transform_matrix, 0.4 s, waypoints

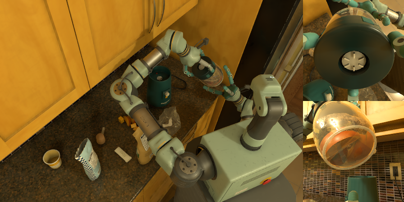R 452 -193 1163, 41 62 67, 90 -19 -38, 142, tips 0 -82 147, 71 41 146, -71 41 147. L 467 -84 1286, -7 -65 -76, -90 -29 33, 97, tips 0 56 147, 48 -29 145, -49 -29 146. Base. Camera -235 461 2105, 57 -24 -78, -38 -93 1
right matrix: 0.109 0.905 0.412 0.452 -0.759 -0.192 0.622 -0.193 0.642 -0.380 0.665 1.163; gripper: 0.142; thumb: 0.000 -0.082 0.147; index: 0.071 0.041 0.146; middle: -0.071 0.041 0.147
left matrix: 0.434 -0.898 -0.068 0.467 -0.702 -0.289 -0.651 -0.084 0.565 0.331 -0.756 1.286; gripper: 0.097; thumb: 0.000 0.056 0.147; index: 0.048 -0.029 0.145; middle: -0.049 -0.029 0.146
base: 0.000 0.000 0.000

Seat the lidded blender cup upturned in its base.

right matrix: 0.112 0.913 0.392 0.459 -0.761 -0.175 0.625 -0.139 0.639 -0.368 0.675 1.219
left matrix: 0.434 -0.898 -0.069 0.467 -0.696 -0.286 -0.659 -0.083 0.572 0.334 -0.749 1.288; gripper: 0.082; thumb: 0.000 0.028 0.143; index: 0.012 -0.008 0.135; middle: -0.009 -0.007 0.136
